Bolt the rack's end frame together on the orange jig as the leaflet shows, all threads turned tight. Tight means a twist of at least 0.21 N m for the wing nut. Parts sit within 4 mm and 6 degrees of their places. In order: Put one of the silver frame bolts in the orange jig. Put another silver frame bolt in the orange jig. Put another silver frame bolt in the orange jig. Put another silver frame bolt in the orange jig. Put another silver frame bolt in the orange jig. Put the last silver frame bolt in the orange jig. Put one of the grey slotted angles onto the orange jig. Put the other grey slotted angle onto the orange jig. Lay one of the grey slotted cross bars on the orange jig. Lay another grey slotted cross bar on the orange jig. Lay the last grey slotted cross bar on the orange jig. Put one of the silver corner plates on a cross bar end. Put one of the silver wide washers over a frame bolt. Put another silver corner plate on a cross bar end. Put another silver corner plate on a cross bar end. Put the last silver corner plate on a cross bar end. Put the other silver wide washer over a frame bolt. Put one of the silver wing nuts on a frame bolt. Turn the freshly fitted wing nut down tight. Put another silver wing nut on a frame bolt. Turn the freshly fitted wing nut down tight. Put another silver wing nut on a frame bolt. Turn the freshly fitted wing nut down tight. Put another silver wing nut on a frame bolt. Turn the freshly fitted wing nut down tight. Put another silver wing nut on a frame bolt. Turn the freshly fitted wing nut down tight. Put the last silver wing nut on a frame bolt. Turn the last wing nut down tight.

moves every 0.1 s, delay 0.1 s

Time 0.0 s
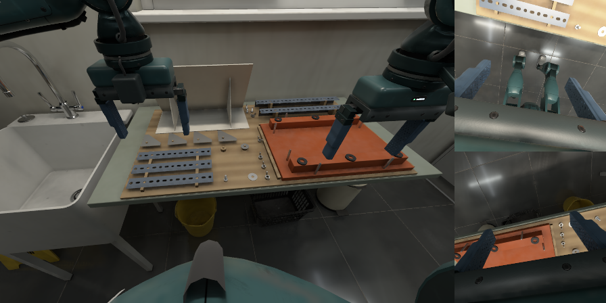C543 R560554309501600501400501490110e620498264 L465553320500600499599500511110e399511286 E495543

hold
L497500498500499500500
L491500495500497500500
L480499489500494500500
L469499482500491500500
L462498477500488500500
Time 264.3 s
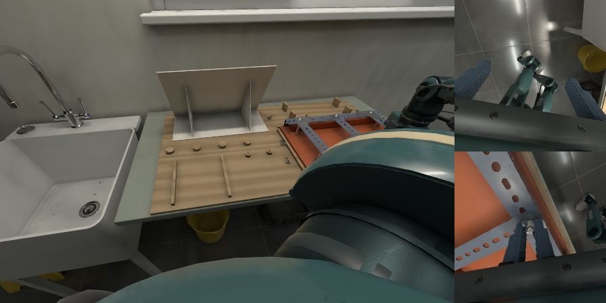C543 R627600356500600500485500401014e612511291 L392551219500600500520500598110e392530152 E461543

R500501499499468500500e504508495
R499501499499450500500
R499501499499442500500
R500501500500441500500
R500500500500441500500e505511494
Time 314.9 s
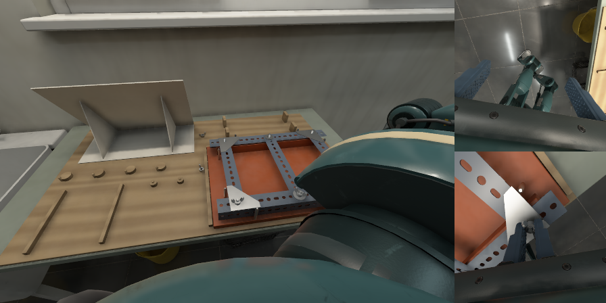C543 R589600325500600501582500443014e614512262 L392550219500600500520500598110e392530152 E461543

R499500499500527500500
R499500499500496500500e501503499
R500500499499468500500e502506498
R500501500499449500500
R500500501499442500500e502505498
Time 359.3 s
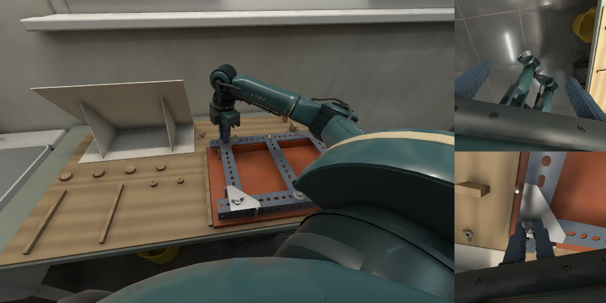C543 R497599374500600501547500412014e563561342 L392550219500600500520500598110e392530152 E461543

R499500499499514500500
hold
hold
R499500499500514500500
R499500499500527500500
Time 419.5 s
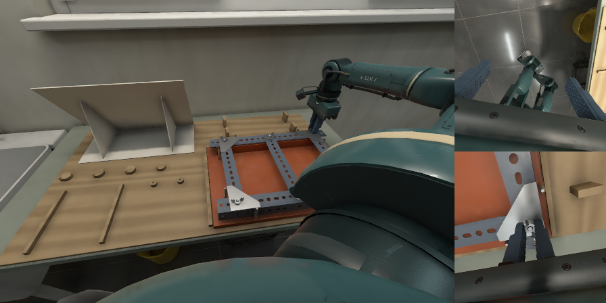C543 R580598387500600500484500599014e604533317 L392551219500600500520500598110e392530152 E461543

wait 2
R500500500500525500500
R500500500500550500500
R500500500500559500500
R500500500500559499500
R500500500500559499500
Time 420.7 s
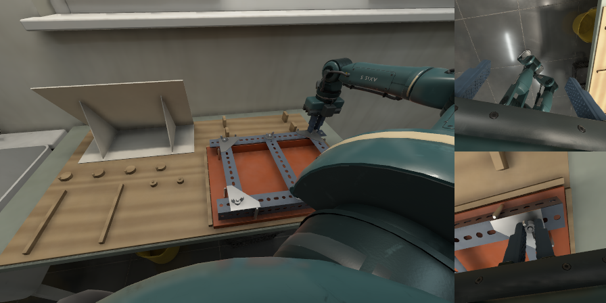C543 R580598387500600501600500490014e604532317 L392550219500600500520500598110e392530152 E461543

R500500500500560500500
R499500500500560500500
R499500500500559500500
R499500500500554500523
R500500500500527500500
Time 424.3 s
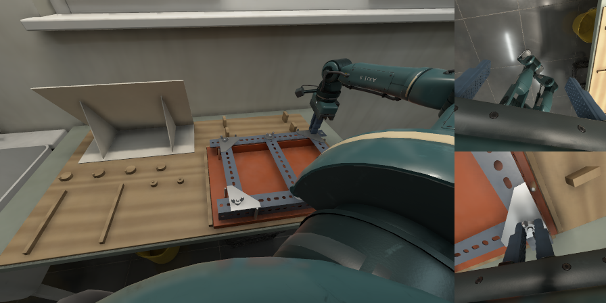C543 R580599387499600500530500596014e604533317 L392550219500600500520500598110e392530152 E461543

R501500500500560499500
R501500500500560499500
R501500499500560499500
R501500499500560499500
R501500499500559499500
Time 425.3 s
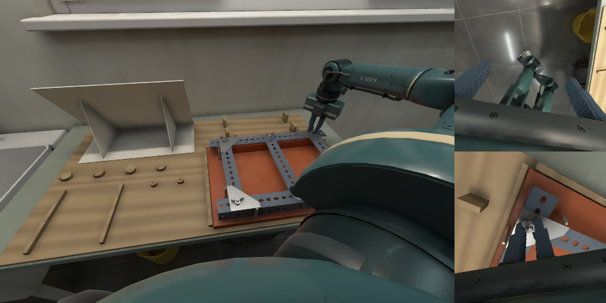C543 R580599387500600501556500417014e604533317 L392551219500600500520500598110e392530152 E461543

R500500499500527500500
R499500500500495500500
R499500501499468500500
R500500501499449500500
R500500500500442500500
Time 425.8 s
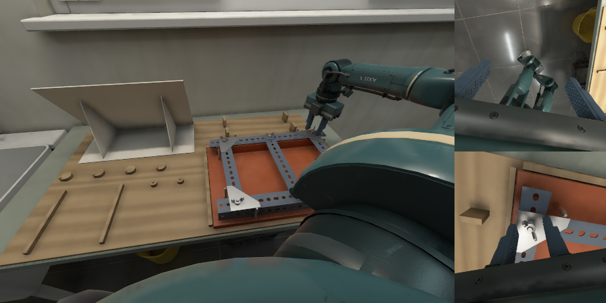C543 R580599387500600500570500429037e604533317 L392551219500600500520500598110e392530152 E461543

R500500500500441500500
R500500500499441500500
R500500500499441500500
R500500500500441501500
R500500500500441501500e501503500
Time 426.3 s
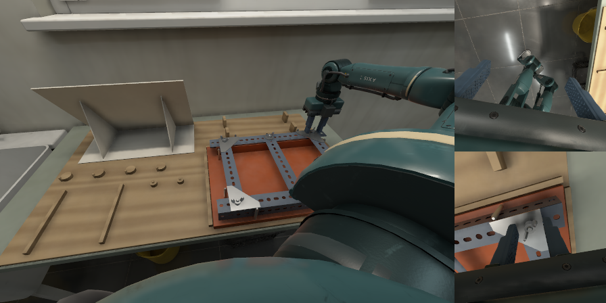C543 R580599387500600500595500532037e604532317 L392551219500600500520500598110e392530152 E461543

R500500500500441500500
R499500500500441500500
R500500500499441500500
R500499500499441500463
R500500500500441500500
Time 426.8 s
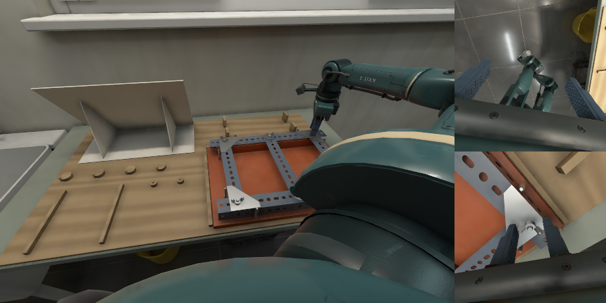C543 R580599387500600500512500599031e604533317 L392551219500600500520500598110e392530152 E461543

R501500500500445500500
R501500500500465500500
hold
hold
hold
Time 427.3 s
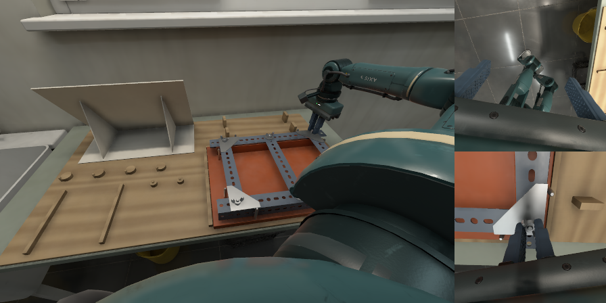C543 R580599387500600500460500592014e604533317 L392551219500600500520500598110e392530152 E461543

R500501500500525500500
R500501500500550500500
R500501500500558500500
R500501500500559500500
R500501500500559500500e501503499
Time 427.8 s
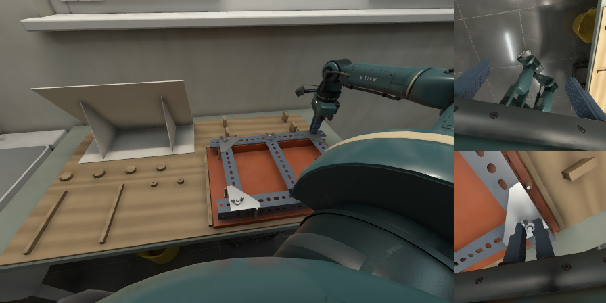C543 R580599387500600500539500592014e604532317 L392551219500600500520500598110e392530152 E461543

R500501500501559500500
R500501500501559500500
R500501501500559500500
R500501501500560499500
R500501501500560499500
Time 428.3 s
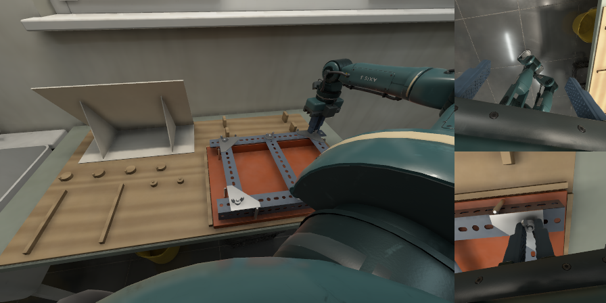C543 R580599387500600500600500504014e604533318 L392551219500600501520499598110e392530152 E461543

R501501501501559500500
R501501501501559500500
R501501501501559499500
R501501501500554499523
R501501500500527499500
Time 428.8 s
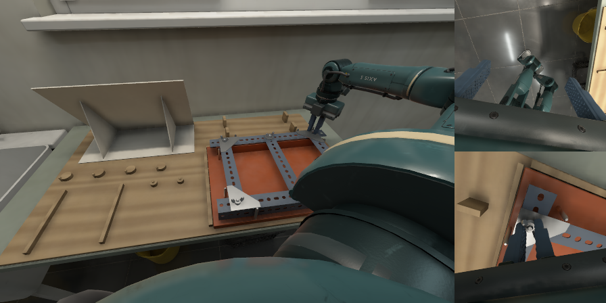C543 R580599387500600500550500414016e604532317 L392551219500600500520499598110e392530152 E461543

R501500500500496500500
R500499500500468500500
R500500500500450500500e501504500
R500501500500442500500
R499500501500441500500
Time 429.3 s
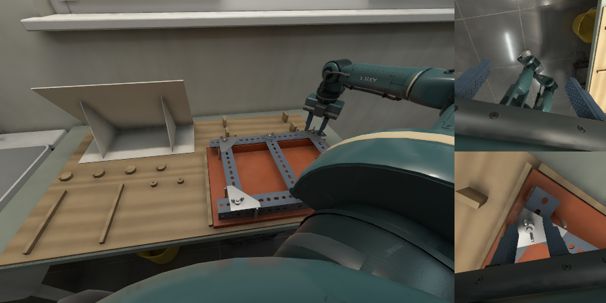C543 R580599387500600500591500458037e604533317 L392550219500600500520500598110e392530152 E461543

R500499500500441500500
R500500500499441500500
R500500500499441500500
R500500500500441500500
R500500500500441501500
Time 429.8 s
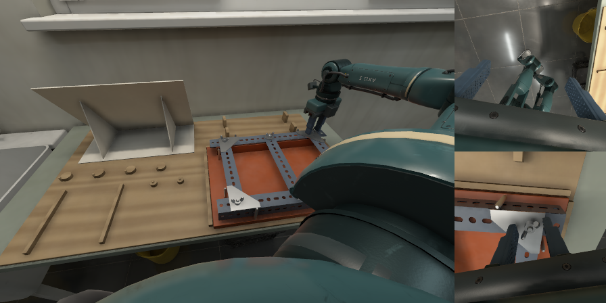C543 R580599387500600500578500563037e604533317 L392551219500600500520500598110e392530152 E461543

R500500500499441500500
R500500500499440500500
R500500500500441500463
R500500500500441501500
R500500500499445500500e501504499
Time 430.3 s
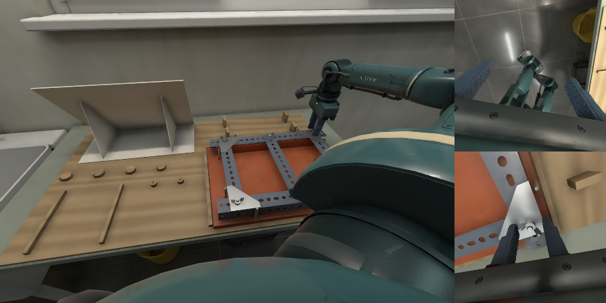C543 R580599387500600500477500597026e604532317 L392551219500600500520500598110e392530152 E461543

R500500500500466500500
R500500500500488500500
hold
hold
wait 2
R500500500500525500500
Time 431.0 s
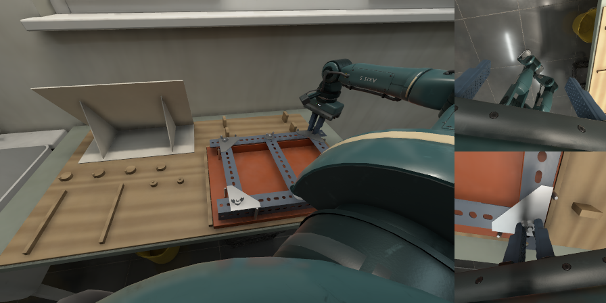C543 R580599387500600500449500586014e604533317 L392550219500600500520500598110e392530152 E461543

R500500500500550500500
R500500500500559500500
R500500500500559500500
R500500500501559500500
R500500500501559499500
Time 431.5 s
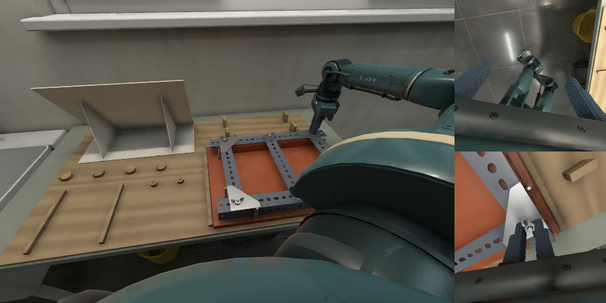C543 R580599387500600500538500592014e604533317 L392550219500600500520500598110e392530152 E461543

R500500500500559500500
R500500500500559500500
R500500500500559499500
R500500500501559499500
R501500500501559500500e501502500
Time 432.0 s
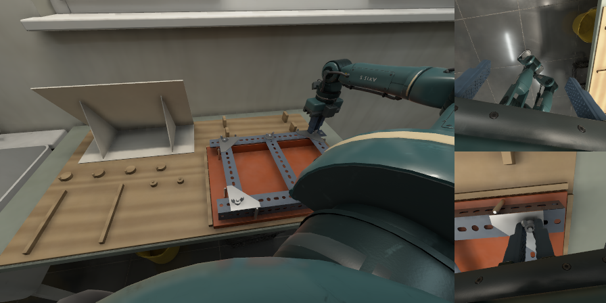C543 R580599387500600500600500506014e604532317 L392550219500600500520500598110e392530152 E461543

R501500500500559500500
R501500500500560499500
R501500500500554499523
hold
R500500500500496500500
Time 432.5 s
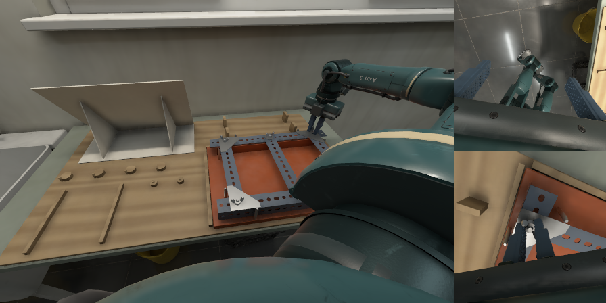C543 R580599387500600500557500418022e604533317 L392550219500600500520500598110e392530152 E461543

R499500500500467500500
R499500500500449500500
R500500500500442500500
R500501500500441500500
R500500500499441500500
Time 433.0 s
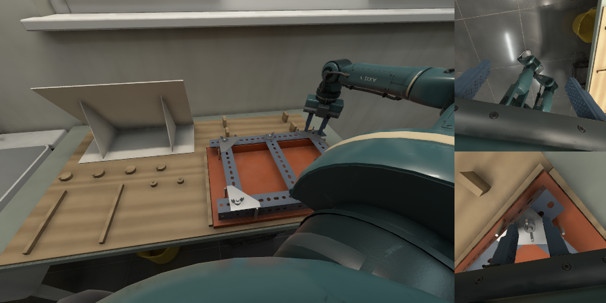C543 R580599387500600500598500480037e604532317 L392550219500600500520500598110e392530152 E461543

R500500500499441500500
R500500500500440501500
R500500500500441501500e501503500
R500500500500441500500
R499500500500441500500
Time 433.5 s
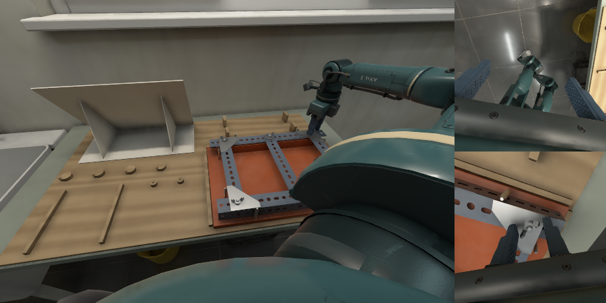C543 R580599387500600500561500580037e604533317 L392550219500600500520499598110e392530152 E461543

R500500500499441500500
R500500500499441500463
R500500500500441500500
R500500500500445500500
R500500499499465500500
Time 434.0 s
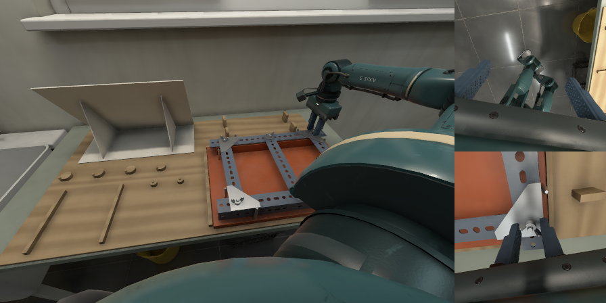C543 R580599387500600500456500590019e604533317 L392550219500600500520500598110e392530152 E461543

hold
hold
R500500500500500500500
hold
R500500500500504500500
R500500500500525500500
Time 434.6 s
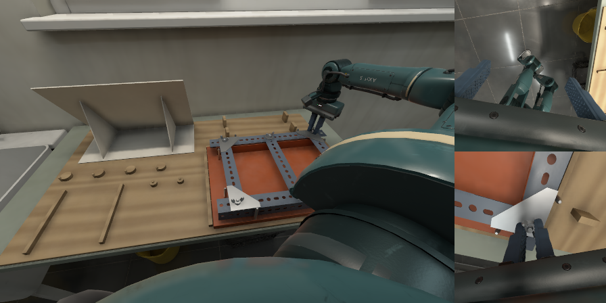C543 R580599387500600500439500579014e604533317 L392550219500600500520500598110e392530152 E461543

R500500500500547500500
R500500500500557500500
R500500500501559500500e501502500
R500500500501560499500
R500500500500560500500
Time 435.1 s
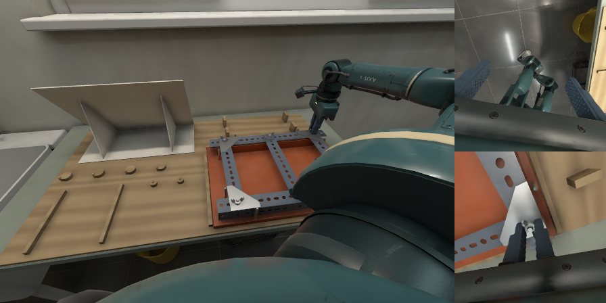C543 R580599387500600500526500597014e604533317 L392550219500600500520500598110e392530152 E461543

R501500500500559500500
R501500500501559499500
R501500500501560499500
R501500500500559500500
R501500500500559500500
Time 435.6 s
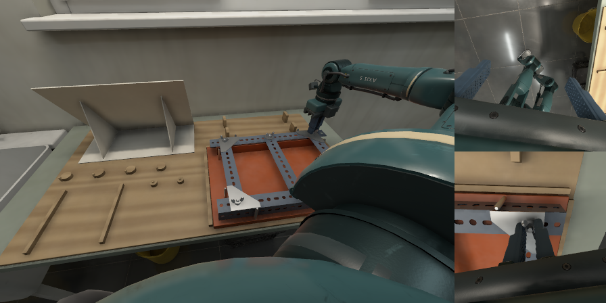C543 R580599387500600500598500518014e604533317 L392551219500600500520500598110e392530152 E461543

R500500500500559499500
R501500500500559499500
R501500500500554499523
R501500500500528499500
R500500500500496500500e501503499
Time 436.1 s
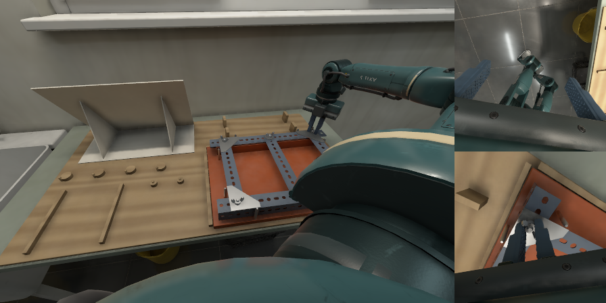C543 R580599387500600500567500426023e604532317 L392551219500600500520500598110e392530152 E461543

R499501500500467500500e501504499
R499501500500449500500
R499500500499443500500
R500500500499441500500
R500500500500441500500
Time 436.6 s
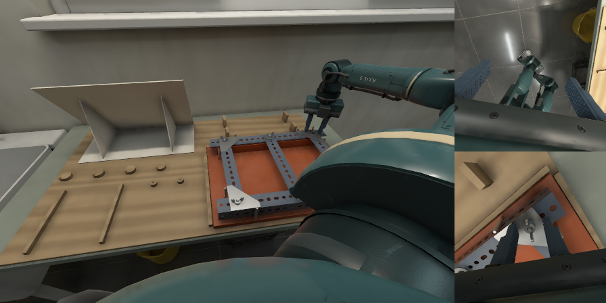C543 R580599387500600500600500493037e604533318 L392550219500600500520500598110e392530152 E461543

R500499500500441501500
R500499500499440501500
R500500500500441500500
R500501500500441500500
R500500500500441500500
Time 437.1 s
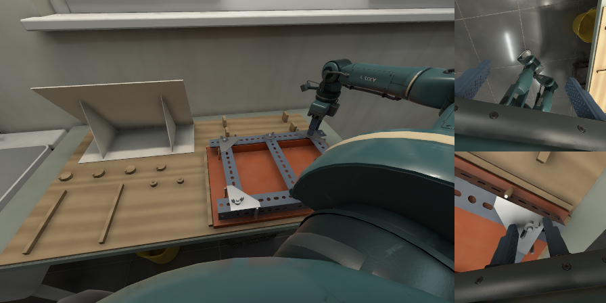C543 R580599387500600500550500587037e604532317 L392550219500600500520500598110e392530152 E461543

R500500500499441500500
R500500500499441500463
R500500500499441500500e501505500
R500500500500445501500
R500500500500466501500
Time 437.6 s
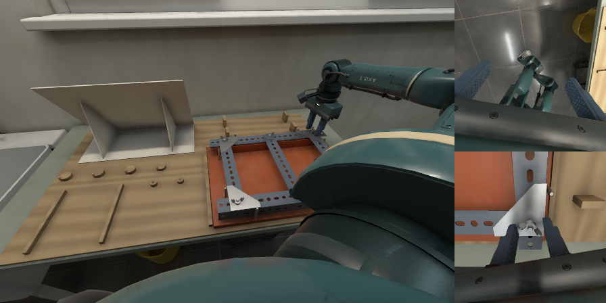C543 R580599387500600500444500583037e604534317 L392550219500600500520500598110e392530152 E461543

R501500500500488500500
R500500500
hold
hold
hold
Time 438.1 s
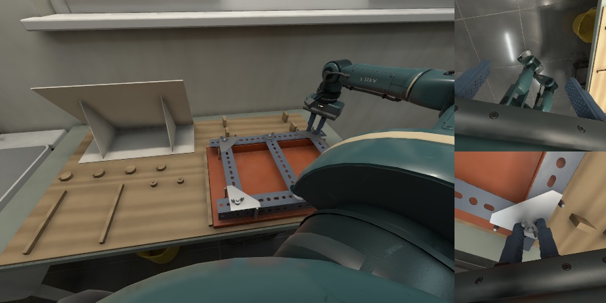C543 R580599387500600500429499570015e604533317 L392550219500600500520500598110e392530152 E461543

hold
hold
R500500500500521499500
R500500500500542499500
R500500500500549500500
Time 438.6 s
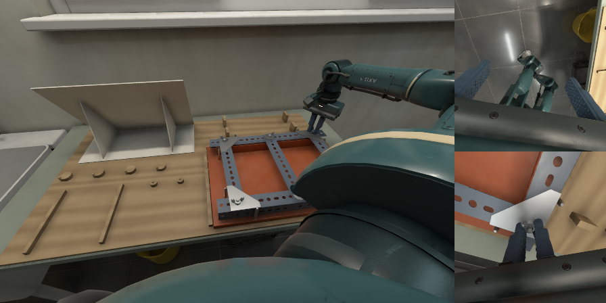C543 R580599387500600500445500584014e604533317 L392550219500600500520500598110e392530152 E461543

R501500500500550500500
R501500500500550500500
R501500500501550500500
R500500500501550499500
R500500500500550499500
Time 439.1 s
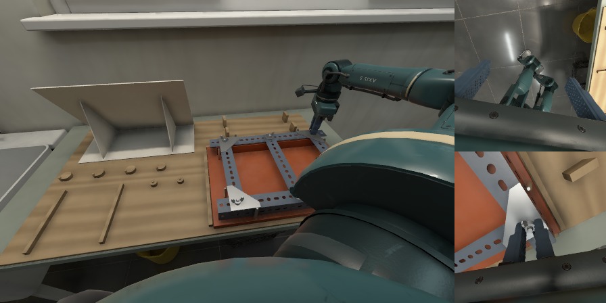C543 R580599387499600500536500593014e604533317 L392550219500600500520500598110e392530152 E461543

R500500500500550500500
R501500500500550500500
R501500500500550499500
R501500500500550499500
R501500500501550499500
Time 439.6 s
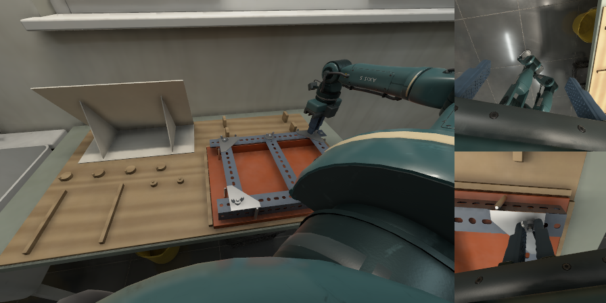C543 R580599387500600500597500525014e604532317 L392550219500600500520500598110e392530152 E461543

R501500500501550499500e501503500
R501500500500550500500
R501500500500550500500
R501500500500550499500
R501500500500550499500
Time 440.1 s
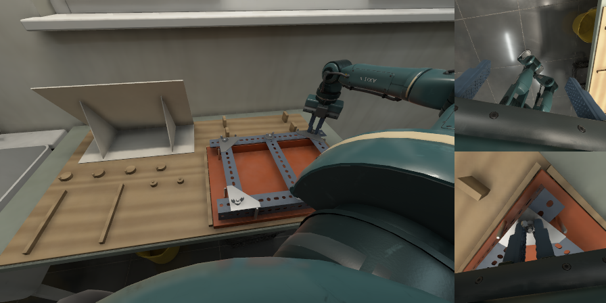C543 R580600387500600500577500436014e604533317 L392550219500600500520500598110e392530152 E461543

R501500500500550499500
R501500500500550500500
R501500500500550500500
R501500500500550499500
R501500500500545499500
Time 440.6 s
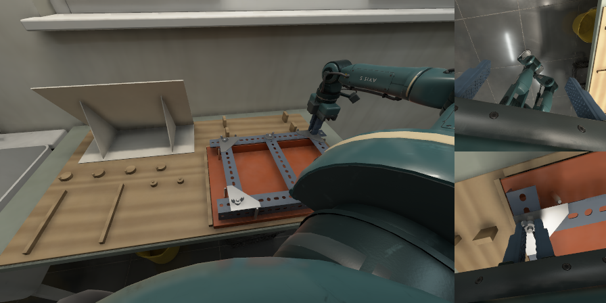C543 R580599387500600500494500400014e604532317 L392550219500600500520500598110e392530152 E461543

R500500500500539500500
R500500500500532500500
R500500500500525500500
R501500500500515500500
hold
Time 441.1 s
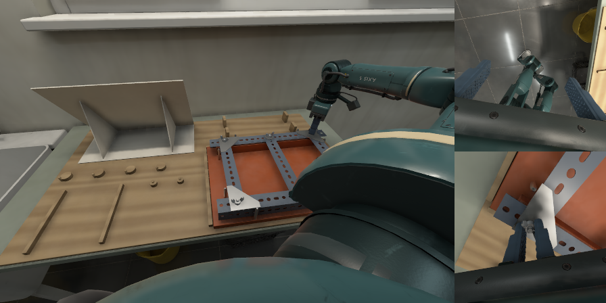C543 R580599387500600500439500421014e604532318 L392550219500600500520500598110e392530152 E461543

hold
R500500500500502500514
hold
hold
R500501500500500500500
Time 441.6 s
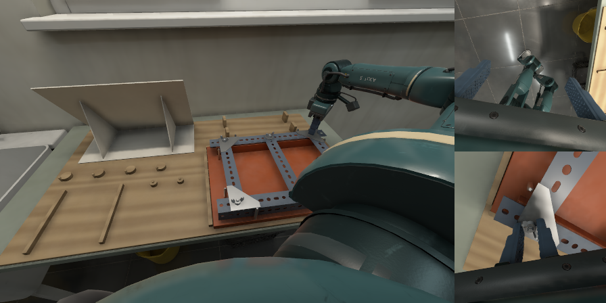C543 R580599387500600500437500423028e604532317 L392550219500600500520500598110e392530152 E461543

hold
hold
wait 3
R499500500
hold
hold
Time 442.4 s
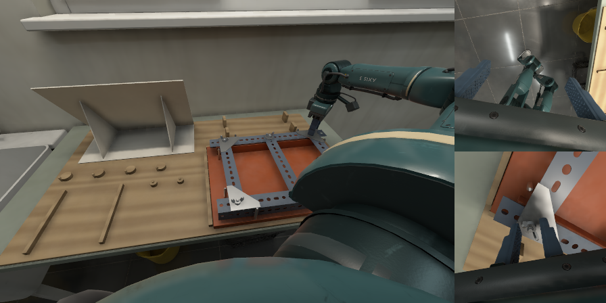C543 R580600387500600500437500423028e604532318 L392550219500600500520500598110e392530152 E461543

hold
R500492500
R499483499
R498470494500499500500e505496492
R495459489500497500540e507494488
R493455480500494500540e508490486
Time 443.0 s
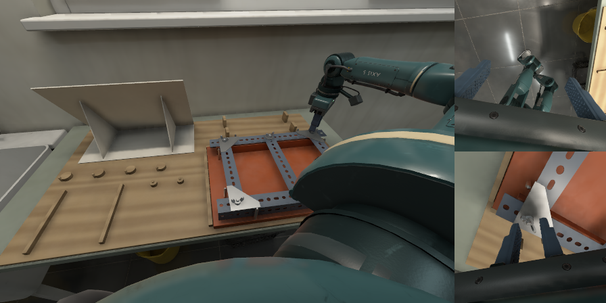C543 R579590385500600500438500422028e605530315 L392550219500600500520500598110e392530152 E461543

R490457472500492500540
R488461466500490500540
R487466462499489500540
R486471460499489500540
R487476461499489500540
